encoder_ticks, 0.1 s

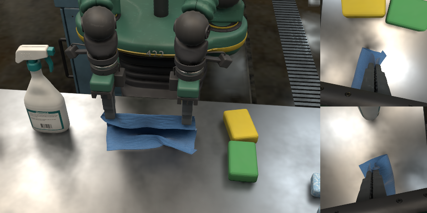R joints -13 25 3 99 -2 56 106, 488 -82 85, 0 0 -100, -100 0 0, 3. L joints 3 24 17 101 -8 55 -72, 487 114 84, 0 0 -100, 100 0 0, 3. Torso joints 614. Base. Camera 1203 132 786, -73 -9 -68, -11 99 -1
1900,2330,2081,3175,2030,2685,3258,3,2078,2326,2243,3198,1953,2678,1229,3,614,0,0,2048

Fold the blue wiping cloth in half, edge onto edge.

1896,2266,2081,3168,2034,2758,3261,4,2089,2258,2255,3192,1976,2752,1216,3,614,0,0,2048
